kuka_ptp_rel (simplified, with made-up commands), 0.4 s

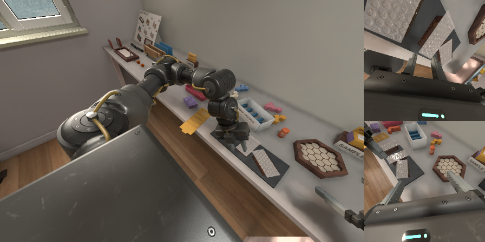R joints 64 51 -52 137 -62 -25 -86, 495 -140 149, 54 63 -56, 83 -50 23, 110. L joints 79 41 -78 131 -70 -14 18, 450 122 54, 21 -47 -85, 35 -78 52, 36. Torso joints 681. Base. Camera 100 61 524, 42 51 -75, 77 -64 0

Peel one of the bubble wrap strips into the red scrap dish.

L: PTP_REL {A1 -0.59, A2 -0.34, A3 -0.21, A4 -0.49, A5 0.27, A6 -0.64, A7 -0.53}
